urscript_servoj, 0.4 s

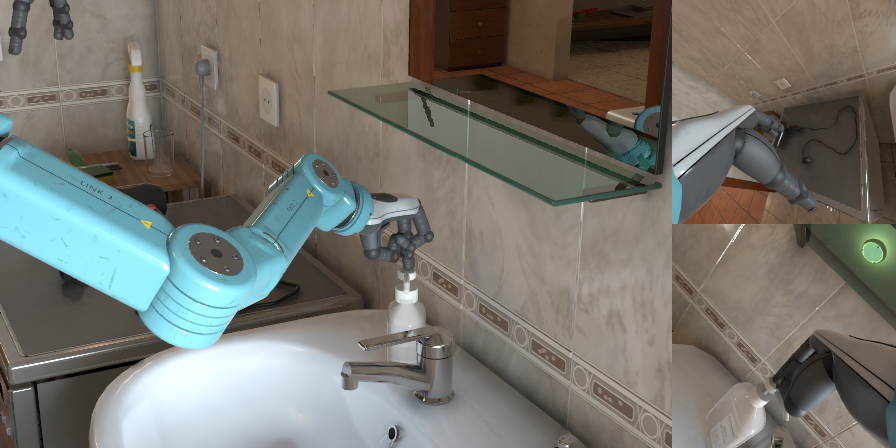R joints 21 56 -13 87 14 -50 52, 550 -571 1040, 33 -21 -92, 77 -50 39, 0, tips 21 44 80, 17 47 124, 6 43 74. L joints 106 -2 -72 70 61 -98 66, 528 -55 1308, 0 0 -100, -100 0 0, 96, tips 15 12 123, 21 -106 124, 4 -106 125. Torso joints 427. Camera -758 -948 1587, 88 32 -34, 34 -94 -1
servoj([0.3578, 0.9760, -0.2225, 1.5121, 0.2415, -0.8738, 0.9075]) # right
rq_move(255) # right
set_thumb([0.021, 0.044, 0.080]) # right
set_index([0.017, 0.047, 0.124]) # right
set_middle([0.006, 0.043, 0.074]) # right
servoj([1.8443, -0.0310, -1.2567, 1.2247, 1.0588, -1.7091, 1.1528]) # left
rq_move(0) # left
set_thumb([0.015, 0.012, 0.123]) # left
set_index([0.021, -0.106, 0.124]) # left
set_middle([0.004, -0.106, 0.125]) # left
set_torso([0.427])

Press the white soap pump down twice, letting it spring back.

servoj([0.3712, 0.9845, -0.2225, 1.5199, 0.2638, -0.8945, 0.8910]) # right
set_index([0.018, 0.046, 0.124]) # right
set_middle([0.007, 0.043, 0.074]) # right
